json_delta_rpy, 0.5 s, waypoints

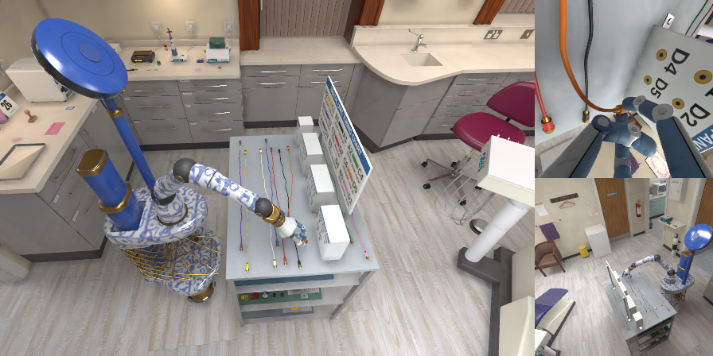R 692 -292 970, 67 -23 -71, 67 -21 71, 18, tips 0 29 102, 11 0 145, -11 3 146. Base. Camera 485 -796 1968, 6 65 -75, 100 -8 2

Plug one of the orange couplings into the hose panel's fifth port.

{"arm": {"position": {"x": 21.3, "y": 7.3, "z": 7.1}, "rotation": {"roll": 0.5, "pitch": -0.2, "yaw": 17.5}, "grip": 0.02, "thumb": {"thumb_x": 0.0, "thumb_y": -0.2, "thumb_z": -0.9}, "index": {"index_x": -14.9, "index_y": 0.3, "index_z": -6.9}, "middle": {"middle_x": 15.7, "middle_y": -3.8, "middle_z": -8.2}}, "base": {"forward": -0.2, "left": 0.1, "turn_left": 0.0}}
